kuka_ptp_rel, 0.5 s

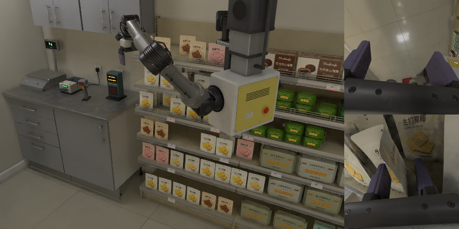R joints 43 6 -32 69 -55 -60 -99, 755 -206 525, 85 -52 -2, -52 -85 -14, 42. L joints 16 135 6 103 139 -100 14, 309 442 906, 0 0 -100, 0 -100 0, 94. Torso joints 585. Base. Camera -1048 1117 1342, 75 -50 -43, -55 -83 -1

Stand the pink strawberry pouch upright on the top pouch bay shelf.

R: PTP_REL {A1 -4.49, A2 -0.38, A3 -0.89, A4 9.36, A5 -0.38, A6 -4.97, A7 -4.01}
